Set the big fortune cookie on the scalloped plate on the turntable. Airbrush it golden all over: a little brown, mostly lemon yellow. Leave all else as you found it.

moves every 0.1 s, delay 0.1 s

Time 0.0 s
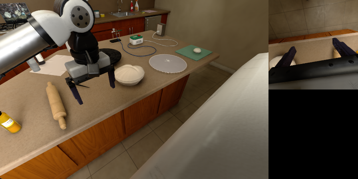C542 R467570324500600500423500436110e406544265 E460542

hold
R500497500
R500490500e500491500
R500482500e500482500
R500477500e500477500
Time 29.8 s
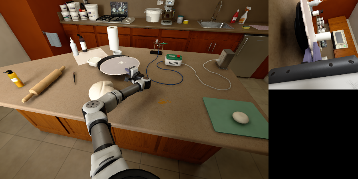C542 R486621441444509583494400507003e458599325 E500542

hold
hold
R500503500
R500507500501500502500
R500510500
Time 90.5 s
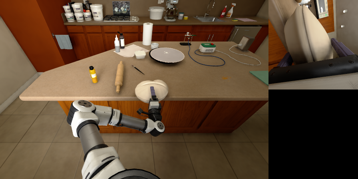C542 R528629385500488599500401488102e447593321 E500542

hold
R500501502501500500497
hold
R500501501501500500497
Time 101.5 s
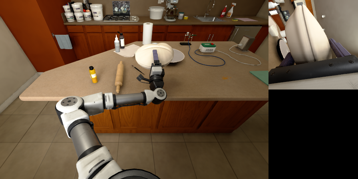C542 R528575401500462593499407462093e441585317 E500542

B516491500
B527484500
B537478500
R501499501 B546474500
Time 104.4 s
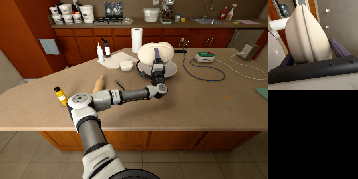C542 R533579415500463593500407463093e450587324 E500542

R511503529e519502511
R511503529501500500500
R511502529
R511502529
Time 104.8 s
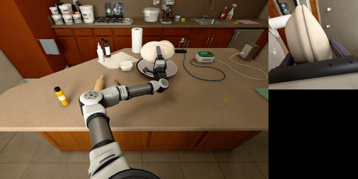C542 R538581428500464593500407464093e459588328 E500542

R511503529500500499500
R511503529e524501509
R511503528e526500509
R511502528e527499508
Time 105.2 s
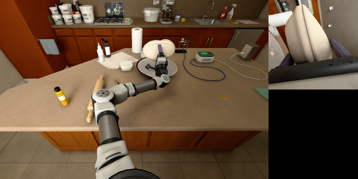C542 R543584439500465594500406465094e467589331 E500542

R511503528
R510503528501500500500
R508506524500501500500
R506508519499501499500
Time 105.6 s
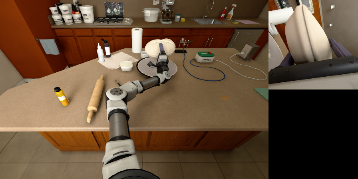C542 R547587452501465594500406465094e480590335 E500542

R504512514497500499500
R503515511496500499500
R501517508496500500500
R500517506496500500500
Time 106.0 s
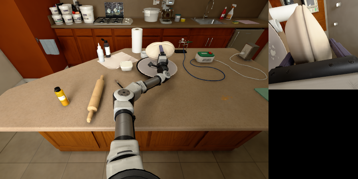C542 R549595458501473596500404473094e488593336 E500542

R499518506496500499500
R499518506496500499500e506502499
R500513504495500500500
R500506503494500500500
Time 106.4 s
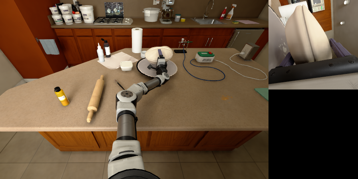C542 R549604461501481598500402481094e490594336 E500542

R500504502493500499500
R500504502493500499500
R500504502494500500500
R500502502494500500500
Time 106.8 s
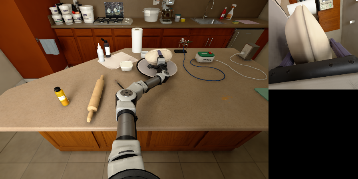C542 R549607462501494600500400494094e490593336 E500542

R500501502494500499500
R501499502495500499500
R501500502495500500500
R500499502494500500500
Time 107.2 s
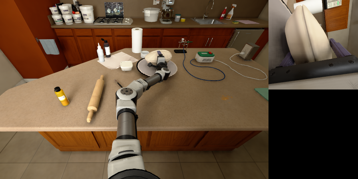C542 R549609464500505600500400505094e490590336 E500542

R500499502494501499500
R500500502494501499516
R500497501495500500500
R500493501498500500500
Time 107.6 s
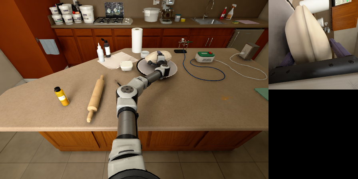C542 R549610465501516599501401516101e491588337 E500542

R500492501499500500500
R500494501499500500500
R500493501499500499500
R500493500499500499500
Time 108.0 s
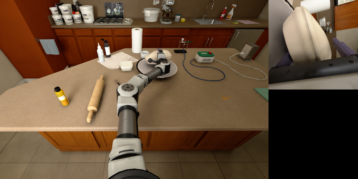C542 R549607466501518598500402518110e492586337 E500542

R501493499498500500500
R501494499498500500500
R501494499498500500500
R500494499498500500500
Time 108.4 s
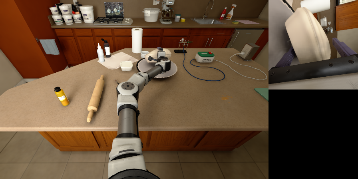C542 R549605466501521598500402521110e492584337 E500542

hold
hold
hold
R500500495499500500500
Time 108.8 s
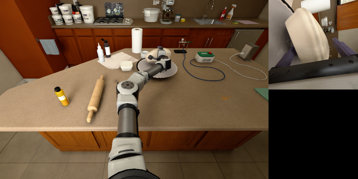C542 R549604465501522598500402522110e492583337 E500542

R500500490
R499500488e486496498
R500500489
R500499489499500500500
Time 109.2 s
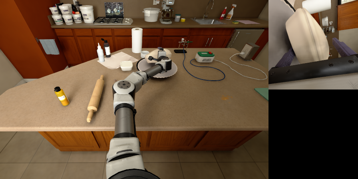C542 R549604462501523597500403523110e488582337 E500542

R501499488
R500499488499501500500
R500499489
R500499493
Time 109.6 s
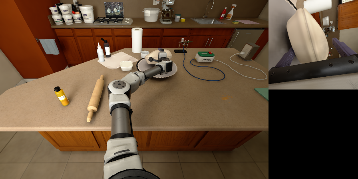C542 R549604456501524597501403524110e482581336 E500542

hold
hold
R500499500
R499499499
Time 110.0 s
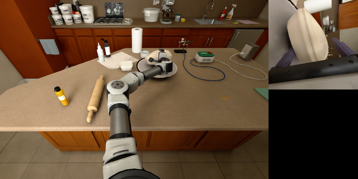C542 R549604456501524597501403524110e482581336 E500542

R499499495
R500499490
R500499487
R501499486
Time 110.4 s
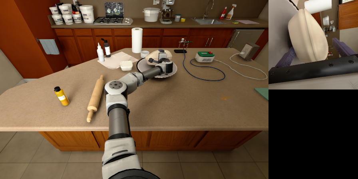C542 R549604453501524597501403524110e480581336 E500542

R500499487500499500500
R501499487
R500499487
R499500487e490497497
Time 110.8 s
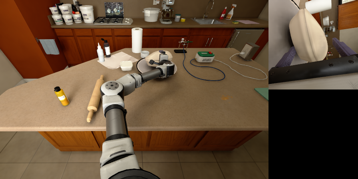C542 R549604448501524597500403524110e477581335 E500542

R500499485e490496499
R501497481e491496498
R500495477
R499493476
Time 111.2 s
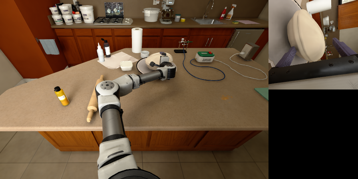C542 R549603439501525597500403525110e471579333 E500542

R500494484
R500499494
R500501500
hold
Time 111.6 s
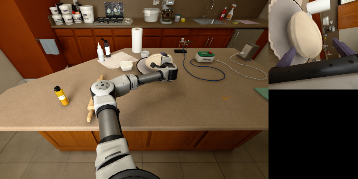C542 R549601435501524597500403524110e469579333 E500542

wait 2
R500501500
hold
R500501500
hold
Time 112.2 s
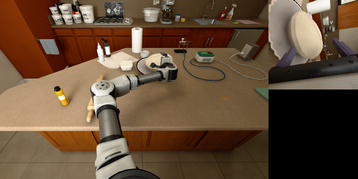C542 R549601435501524597500403524110e469579333 E500542

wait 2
R504504498494500500460
R508508496488500500460
R510510495486500499460
R510510495487500499500
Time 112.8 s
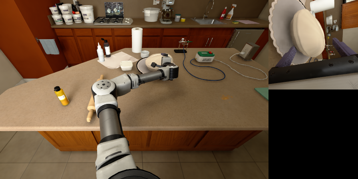C542 R551604434500535594500406535110e471578334 E500542

R509510495487501500460
R509509495486501500460e511490503
R510509494486500500460
R510510494486500500460
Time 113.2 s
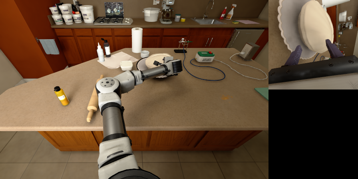C542 R555609432501553585500415553070e476575335 E500542

R510511494486501500460
R508510495487500500460
R508511496487500500464
R508515498488500499500
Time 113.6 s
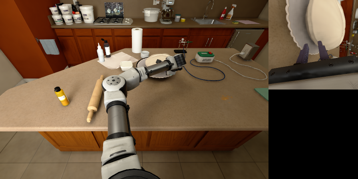C542 R558613429500568573500427568014e483575336 E500542

R505523504
R502529508498500500500
R499520506
R500507502
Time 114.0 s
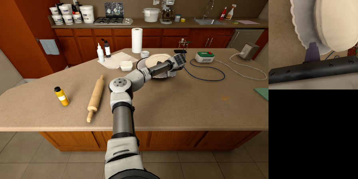C542 R560623431501575566500434575000e486580337 E500542

hold
hold
hold
R500502500e499496500
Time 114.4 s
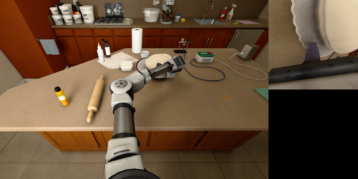C542 R560624431501574567500433574000e486580337 E500542

R500503500
R499504500
R500505500
R500506500
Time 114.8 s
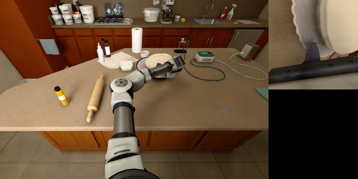C542 R560624431501574567500433574000e486579337 E500542

R500506500
R500505500
R500500500
hold
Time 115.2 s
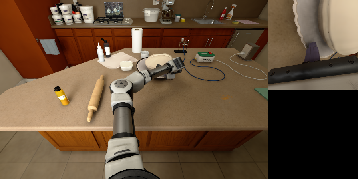C542 R560626431501574567500433574000e486580337 E500542

hold
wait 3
R500502500
R499503500
R490503499
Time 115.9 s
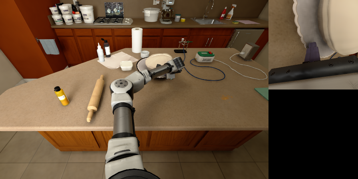C542 R560626431501574567500433574000e486580337 E500542

R479503497
R473503496
R472503497
R469503500e474499493
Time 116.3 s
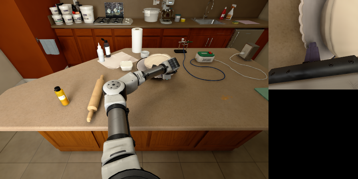C542 R551626430501574567500433574000e477581335 E500542

R465503503e475499493
R462503506e474500491
R462503508
R467503510
